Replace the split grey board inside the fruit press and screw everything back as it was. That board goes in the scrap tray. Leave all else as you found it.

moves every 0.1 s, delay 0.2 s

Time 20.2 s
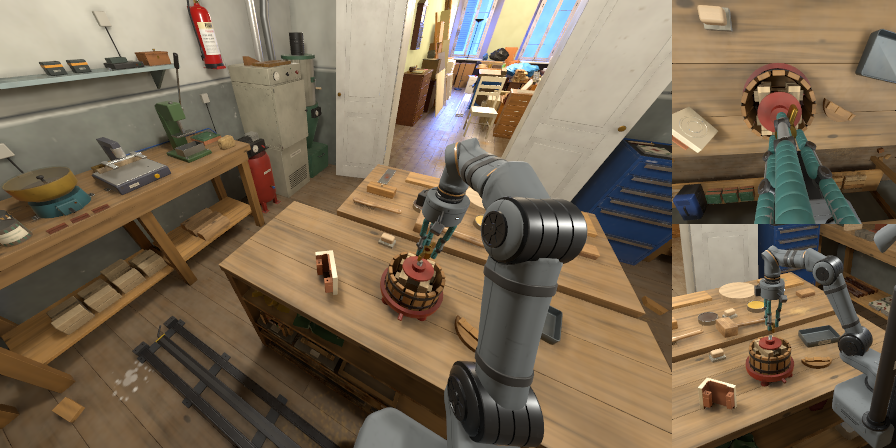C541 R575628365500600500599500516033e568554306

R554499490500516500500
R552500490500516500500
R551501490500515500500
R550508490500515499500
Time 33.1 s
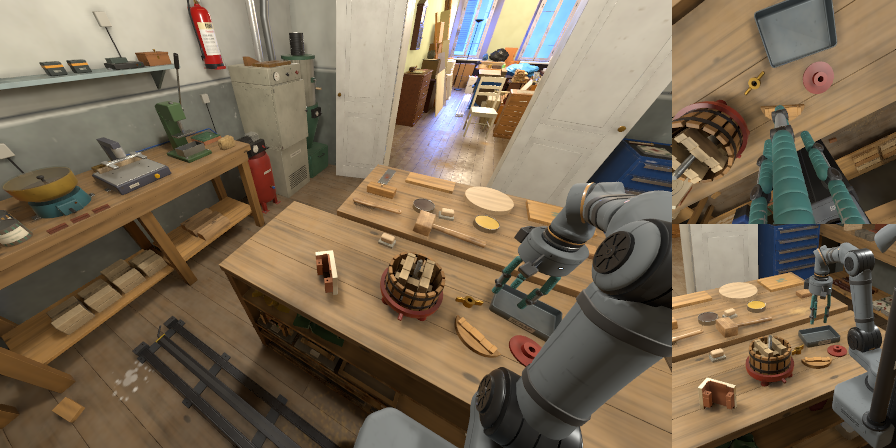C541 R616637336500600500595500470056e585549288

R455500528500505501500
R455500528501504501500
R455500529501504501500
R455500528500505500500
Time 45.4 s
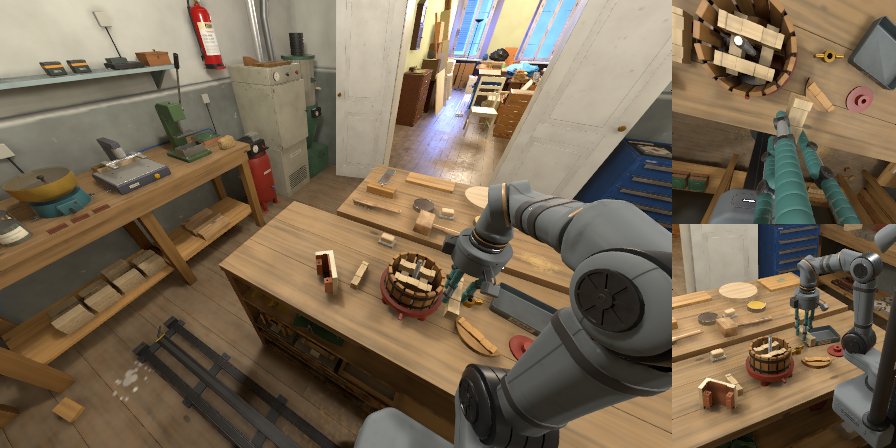C541 R579637327500600501586499552038e569545270

R501551496
R500550500
R500545500
R500539500
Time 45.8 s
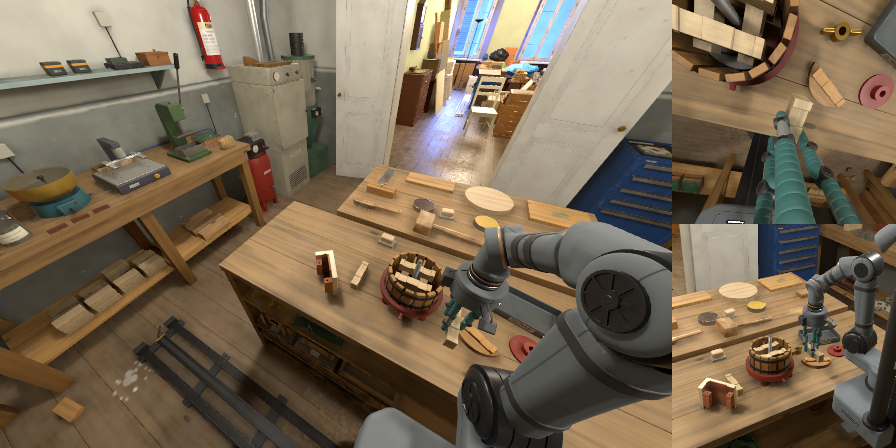C541 R580657321500600500586500551038e571545279

R500536501e512510534
R500536501e516515534
R500535500e513517532
R500526500e508515522
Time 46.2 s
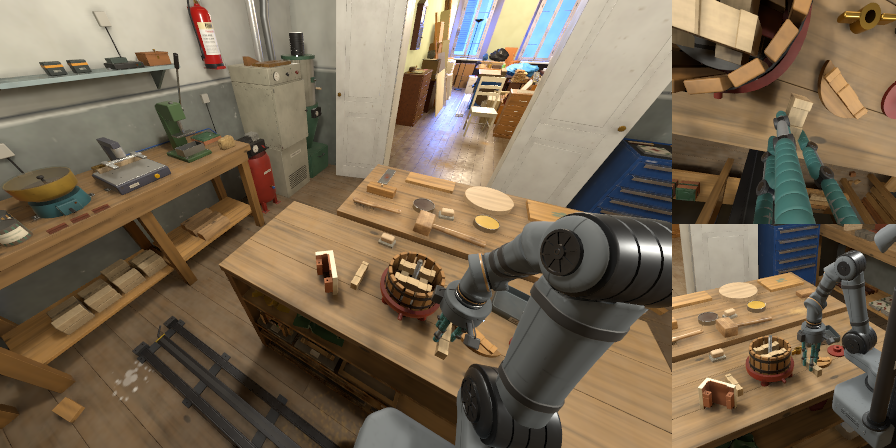C541 R580675321501600500586500551038e576550295

R499515500e505510513
R499506500e502505505
hold
hold
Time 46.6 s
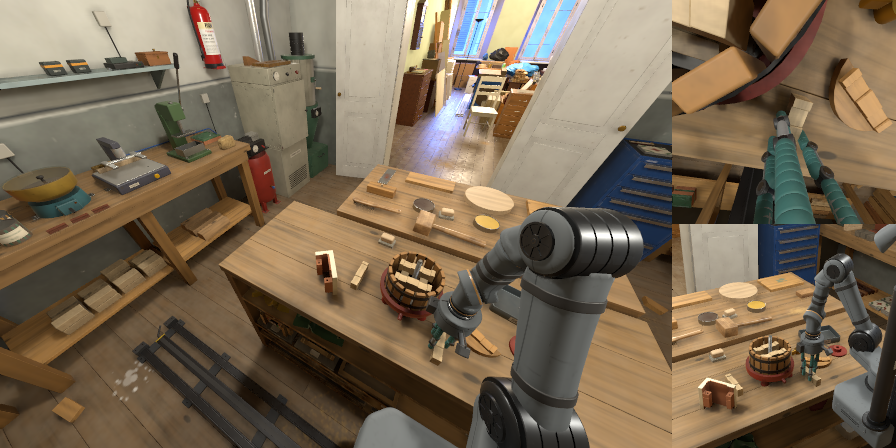C541 R580685321500600500586500551038e578555302

hold
R500502500500500500518
hold
hold
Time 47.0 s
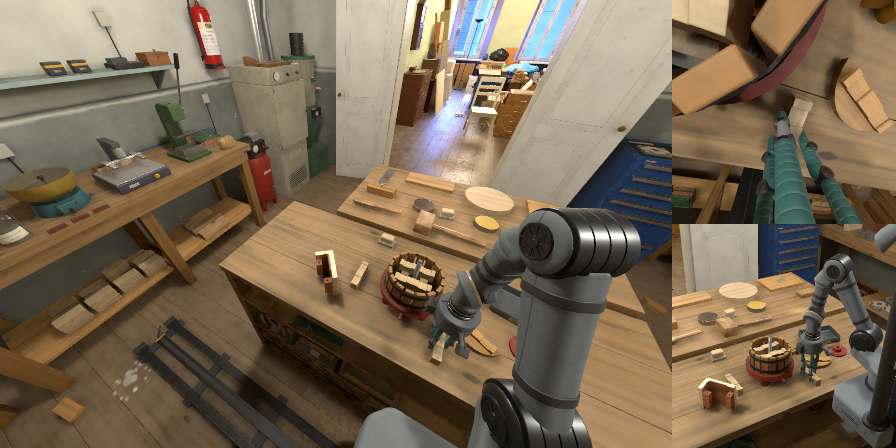C541 R580684321500600500586500551038e578555302

hold
hold
hold
R500495501
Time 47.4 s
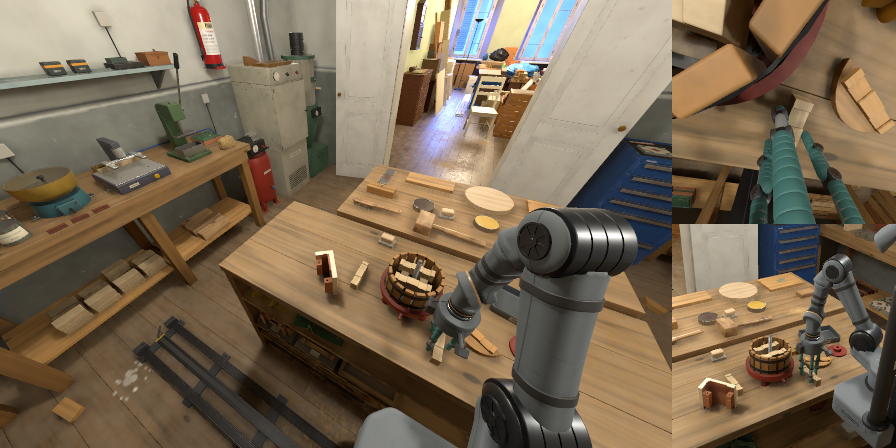C541 R580685321500600500586500551056e578555302

R500482500
R500468500500502500500e504485462
R500457499500505500500e507484451
R500450498500507501500e506485450
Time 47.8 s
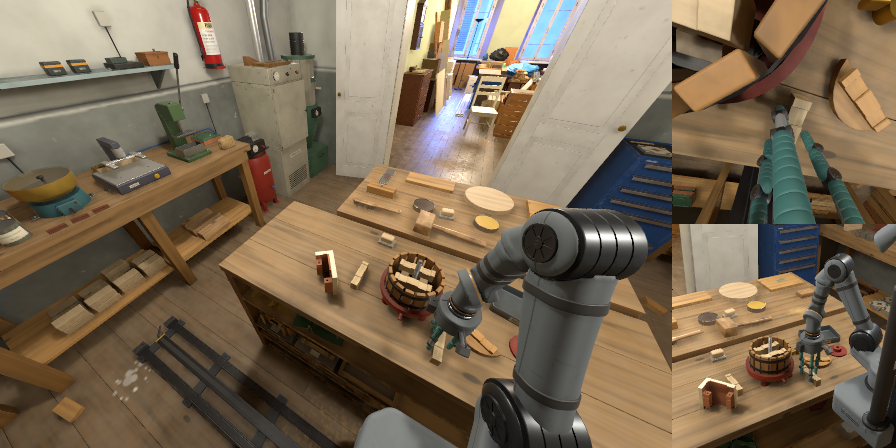C541 R580680321500600500586500551056e578551294

R500447500500508501500e503487454
R499448501500509500500
R499448503499509500500
R499450510499509500500
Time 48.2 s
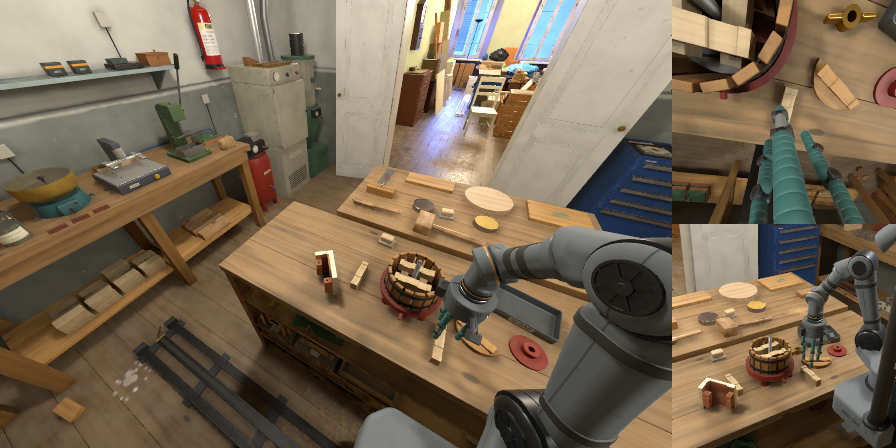C541 R580659321500600501591499542056e580546274

R497458524499509500500
R494470537499509500500
R493484547499509500500
R492494551500509500500
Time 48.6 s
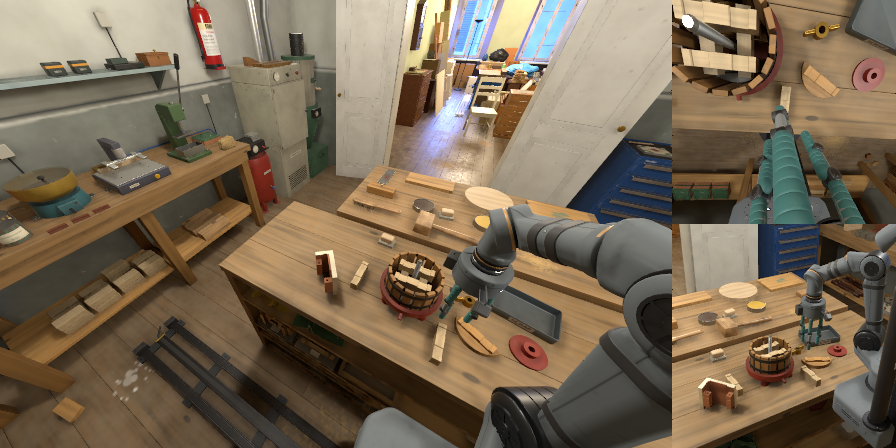C541 R579639328500600501595500530056e578546274

R492499553500509500500
R492500553501509500500
R492501554501509500500
R493501551501508500500
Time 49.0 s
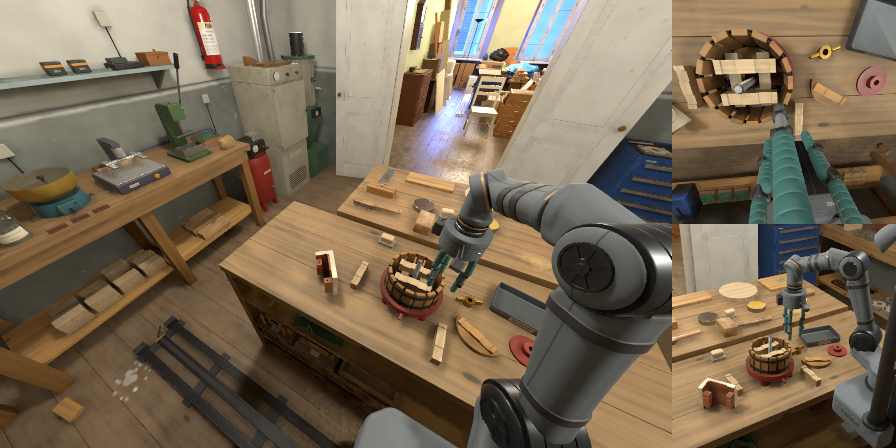C541 R576636349500600499599500517056e574550295

R493501545501509500500
R495500535501508499500
R497500518
hold
